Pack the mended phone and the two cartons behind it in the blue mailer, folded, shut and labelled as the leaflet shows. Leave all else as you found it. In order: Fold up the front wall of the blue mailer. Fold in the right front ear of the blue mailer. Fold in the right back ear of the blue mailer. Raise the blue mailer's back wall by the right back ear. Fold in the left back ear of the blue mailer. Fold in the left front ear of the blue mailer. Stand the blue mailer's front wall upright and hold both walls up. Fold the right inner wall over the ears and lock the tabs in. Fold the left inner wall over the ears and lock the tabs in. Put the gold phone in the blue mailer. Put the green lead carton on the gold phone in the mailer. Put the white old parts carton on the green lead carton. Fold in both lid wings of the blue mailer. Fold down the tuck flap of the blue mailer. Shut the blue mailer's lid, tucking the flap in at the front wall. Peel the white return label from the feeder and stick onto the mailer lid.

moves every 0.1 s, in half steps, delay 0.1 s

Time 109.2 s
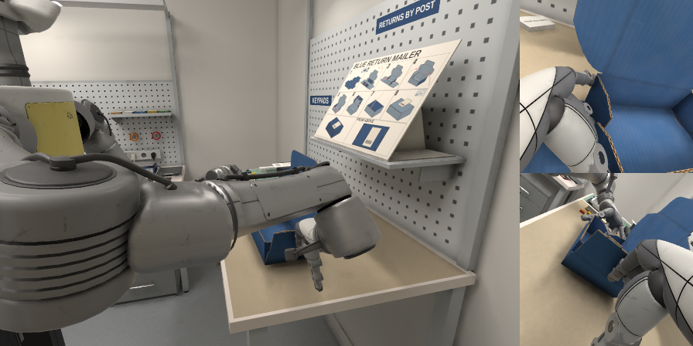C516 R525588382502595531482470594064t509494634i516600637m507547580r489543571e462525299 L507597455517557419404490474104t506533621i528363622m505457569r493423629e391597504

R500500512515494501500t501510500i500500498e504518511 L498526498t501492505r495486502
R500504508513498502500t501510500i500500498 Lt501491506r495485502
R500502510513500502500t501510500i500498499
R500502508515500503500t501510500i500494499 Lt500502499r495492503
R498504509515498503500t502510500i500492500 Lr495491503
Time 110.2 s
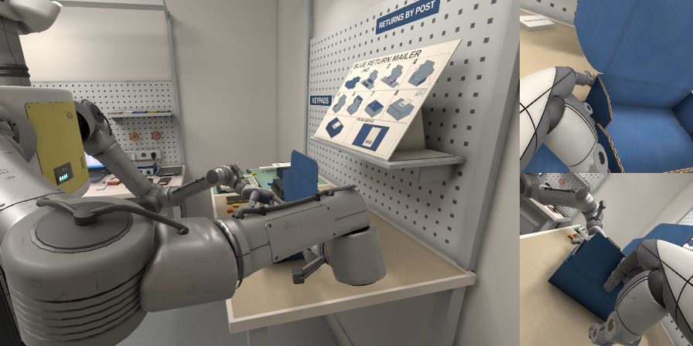C516 R524587388497584554478447582031t513518634i516582636m507547580r489543571e462537302 L507597455516556419404490474104t506534621i528363622m505457569r493423629e391596504

R497498515513500504500t500500499i500498500e496532511
R496498519513498502500t500505499i500495499m500500499r500500499e496532513
R494496524511498502500t500502500i500502500m500500501r501500500e496530513
R493496528511498502500m500500501r501500500e495532515
R494496530509500502500i500506500r500500501e495536517
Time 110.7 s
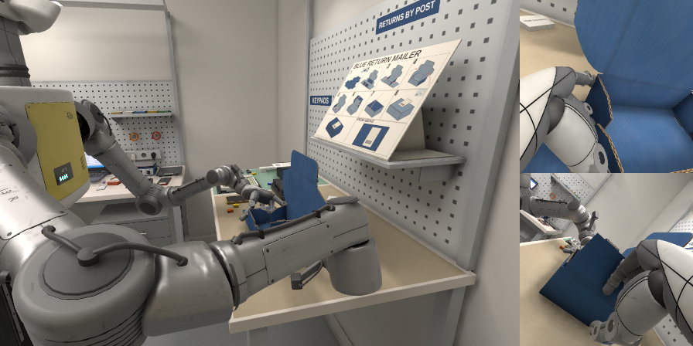C516 R523586393494578562479438576025t514521634i517578635m507547580r490543571e460545305 L507597455516557419404490474104t506536620i528363622m505457569r493423629e391596504

R494496532507500503500r499500500
R492494532506500501500i499504500
R491496534i499505501m500500499
R490498541500500500500i499509501
R490500543496500499500i499513502
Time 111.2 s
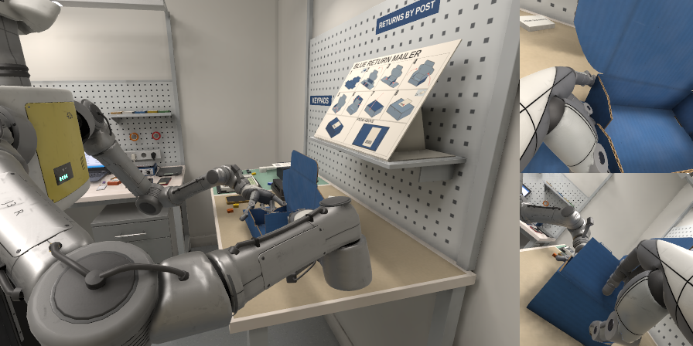C516 R521585400494574567480434572023t514520634i517572634m507547580r489543571e460549307 L507597455516557419404490474104t506536619i528363622m505457569r493423629e391596504

R490502543491500498500i498516502
R492504532481502496500i499512501
R494506522468504494500e519450494
R497504515462504493500i500502500e524436495
R497506515460504492500i500499500e525434501
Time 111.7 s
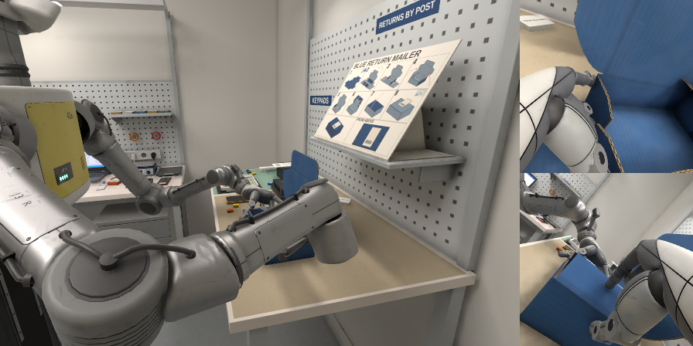C516 R519586408497586551479450584031t514520634i515589636m507547580r489543571e464541307 L507597455516556419404490474104t506536620i528363622m505457569r493423629e391596504

R496506513466502492500i500497500e522448508
R498504509475502495500i501496501e518458509
R499504506479502496500i501495501
R499506506479502496500i501494500
R497506507479502496500i501494500
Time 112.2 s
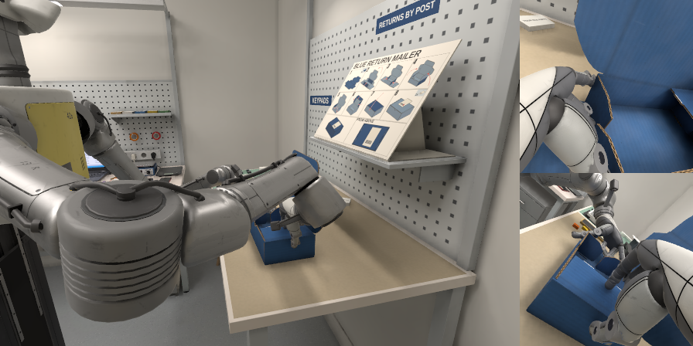C516 R519587409502595531479470593030t514520634i516586636m507547580r489543571e468530309 L507597455516556419404490474104t506536620i528363622m505457569r493423629e391597504

R499506506478502494500i501494499
R499506504478502494500i501494499
R499506504477502496500i501494499
R499506504477502496500
R499506506479500496500i501494500
